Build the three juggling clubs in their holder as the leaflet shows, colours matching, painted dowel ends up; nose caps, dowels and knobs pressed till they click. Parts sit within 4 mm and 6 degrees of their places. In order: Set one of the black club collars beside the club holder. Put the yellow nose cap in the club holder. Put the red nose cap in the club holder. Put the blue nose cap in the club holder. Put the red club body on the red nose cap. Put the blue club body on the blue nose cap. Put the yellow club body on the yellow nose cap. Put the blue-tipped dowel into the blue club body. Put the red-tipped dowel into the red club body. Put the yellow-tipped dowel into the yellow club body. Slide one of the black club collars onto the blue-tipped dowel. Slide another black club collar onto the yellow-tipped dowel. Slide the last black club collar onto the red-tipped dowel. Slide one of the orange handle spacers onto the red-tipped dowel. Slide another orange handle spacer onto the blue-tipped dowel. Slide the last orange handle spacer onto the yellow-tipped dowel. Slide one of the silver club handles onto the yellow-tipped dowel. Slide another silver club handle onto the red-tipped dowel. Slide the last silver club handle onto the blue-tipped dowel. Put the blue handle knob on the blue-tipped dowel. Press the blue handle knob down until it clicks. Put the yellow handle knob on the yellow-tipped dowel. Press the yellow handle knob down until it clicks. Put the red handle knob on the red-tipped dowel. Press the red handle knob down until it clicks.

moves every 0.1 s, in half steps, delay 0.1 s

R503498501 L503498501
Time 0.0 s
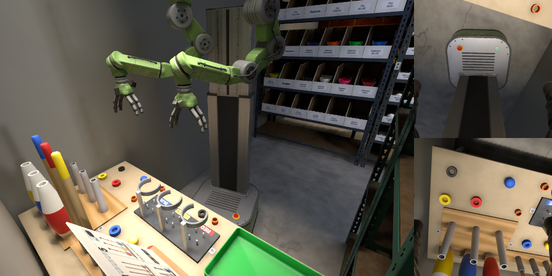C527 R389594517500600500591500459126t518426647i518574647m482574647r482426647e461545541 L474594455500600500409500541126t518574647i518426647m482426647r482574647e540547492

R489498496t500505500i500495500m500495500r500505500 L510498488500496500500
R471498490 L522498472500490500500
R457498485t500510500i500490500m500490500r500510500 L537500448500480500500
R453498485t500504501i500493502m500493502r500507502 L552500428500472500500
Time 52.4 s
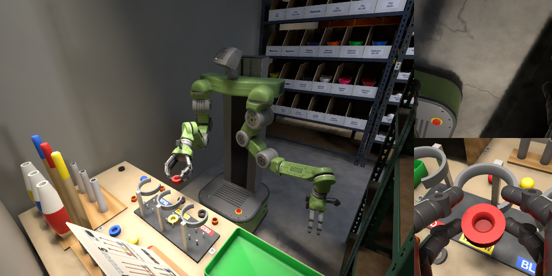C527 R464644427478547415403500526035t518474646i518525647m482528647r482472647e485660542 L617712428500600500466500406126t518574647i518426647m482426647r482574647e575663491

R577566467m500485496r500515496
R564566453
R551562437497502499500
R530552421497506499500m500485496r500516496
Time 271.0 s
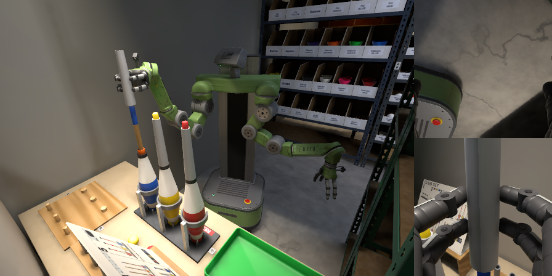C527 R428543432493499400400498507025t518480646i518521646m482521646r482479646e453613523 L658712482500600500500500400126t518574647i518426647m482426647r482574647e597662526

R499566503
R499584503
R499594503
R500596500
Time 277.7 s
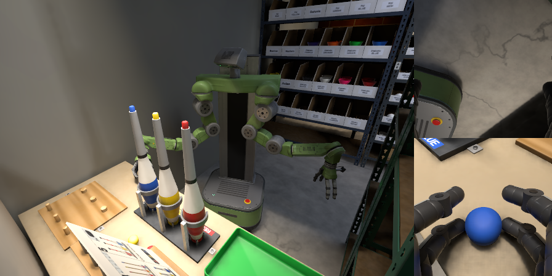C527 R402681484516544412402500482032t518476647i518525646m482527647r482474647e463669562 L658712482500600500500500400126t518574647i518426647m482426647r482574647e597662526

Rt500504498i500493498m500490497r500509497
R500496500t500505498i500492498m500489497r500511497
R500474500t500506498i500491497m500485496r500515496
R500448500499498498500t500505498i500492497m500484495r500515495
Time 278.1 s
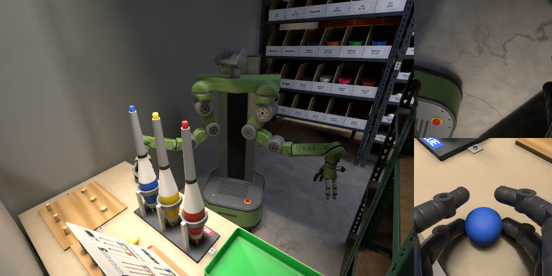C527 R402679484516544412402500482019t518482644i518516644m482526646r482475646e463669562 L658712482500600500500500400126t518574647i518426647m482426647r482574647e597662526

R503422496t500495502i500507502m500497500r500502500
R507404492500500500500i500509504
R514396482r500503501
R517396476m500495500
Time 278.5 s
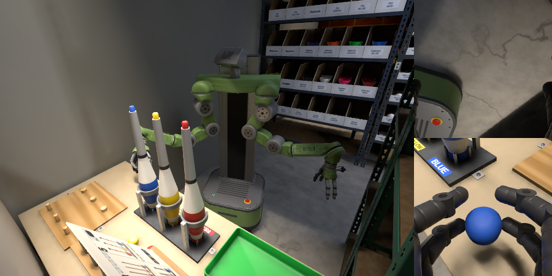C527 R403660482517544412402500481028t518478646i518522646m482526647r482474647e460662560 L658712482500600500500500400126t518574647i518426647m482426647r482574647e597662526

R519398471r500505499
R520400468i500501500m500494499r500506499
R522400467m500493499r500507499
R522400467r500507499
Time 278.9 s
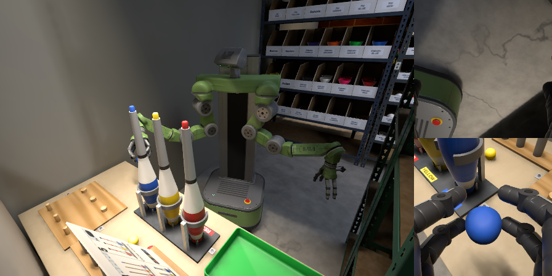C527 R408638475517544412402500481030t518477646i518523647m482526648r482474648e456653555 L658712482500600500500500400126t518574647i518426647m482426647r482574647e597662526

R521400465m500492498r500507498
R523400464500502500500r500508498
R522400467m500491497
R522398467r500509497
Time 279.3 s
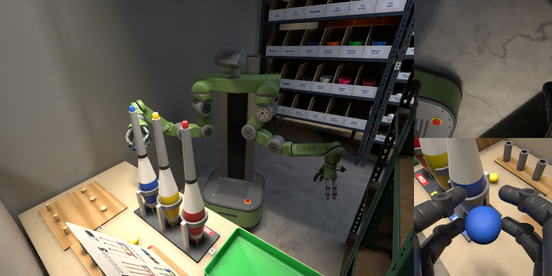C527 R413614466517545412402501482030t518477646i518523647m482525647r482474648e451641549 L658712482500600500500500400126t518574647i518426647m482426647r482574647e597662526

R522400467m500491497
R522400467r500510497
R522398467m500490497
R521400470r500510497
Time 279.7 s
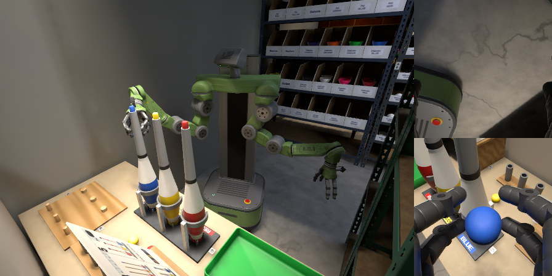C527 R417595459517545412402501481030t518477646i518523647m482525647r482475647e447625542 L658712482500600500500500400126t518574647i518426647m482426647r482574647e597662526

R521400470498500501500m500489497r500511497
R520398468
R518398469m500488497e471438450
R518400469r500512497
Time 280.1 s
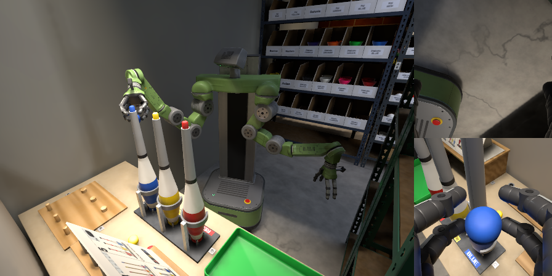C527 R421573451517545412402501481030t518477646i518523647m482525647r482475647e443609533 L658712482500600500500500400126t518574647i518426647m482426647r482574647e597662526

R516404470m500487497
R516410474r500513497
R514424480
R510446484m500486496r500513496
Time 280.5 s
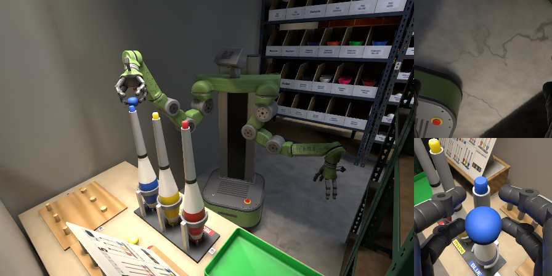C527 R425554445517545412402501481030t518477646i518523647m482525647r482475647e443591527 L658712482500600500500500400126t518574647i518426647m482426647r482574647e597662526

R503470492r500514496
hold
Rm500485496r500514496
R501500502r500515496
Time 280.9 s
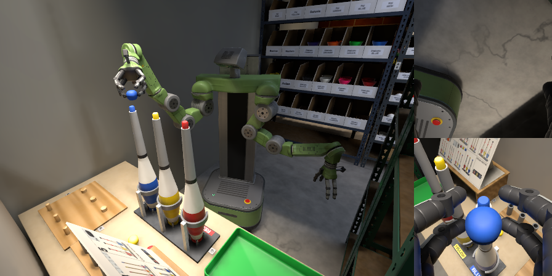C527 R425550444517544412402500481030t518477646i518523647m482525647r482475647e443588527 L658712482500600500500500400126t518574647i518426647m482426647r482574647e597662526

Rm500484495
R502498499
R505498482r500516495
R507500465m500483495
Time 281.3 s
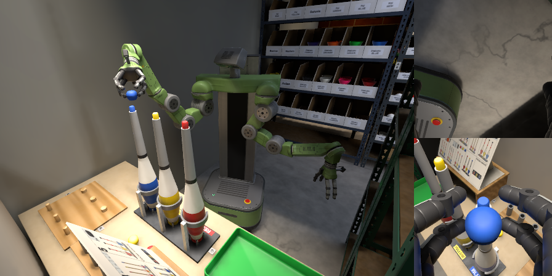C527 R426550442517544412402500481030t518477646i518523647m482525647r482475647e443588526 L658712482500600500500500400126t518574647i518426647m482426647r482574647e597662526

R508502458
R508500463r500517495
R507500470m500482494
R506500475
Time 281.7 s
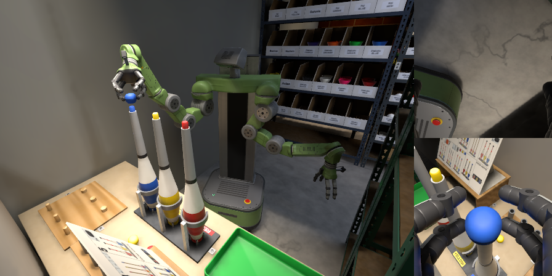C527 R427551433517545412402500481030t518477646i518523647m482525647r482475647e445586521 L658712482500600500500500400126t518574647i518426647m482426647r482574647e597662526

R505502482r500518495
R504504489m500481494
R501506497r500518494
R499512503r500519494
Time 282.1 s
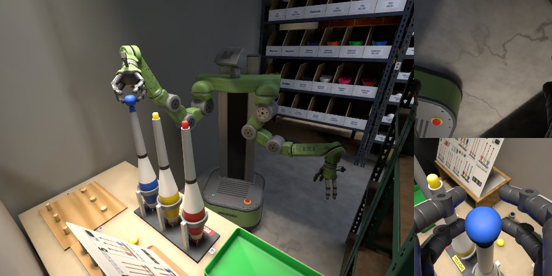C527 R428552430517544412402500481030t518477646i518523647m482525647r482475647e445587519 L658712482500600500500500400126t518574647i518426647m482426647r482574647e597662526

R500516504
R501516502m500480494
R501516502
R501514502t500497500i500503500m500483494r500516494
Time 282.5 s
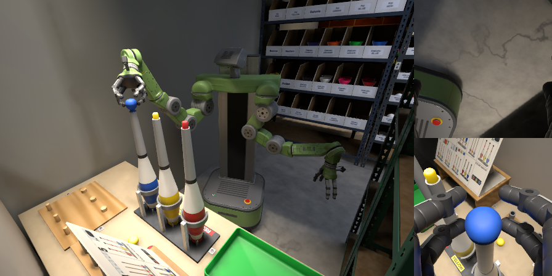C527 R428556430517544412402500482030t518477646i518523647m482525647r482475647e446591519 L658712482500600500500500400126t518574647i518426647m482426647r482574647e597662526

Rt500492500i500508500m500488495r500511495
R499502503m500489495r500510495
Rm500491496r500509496
Rm500492496r500508497
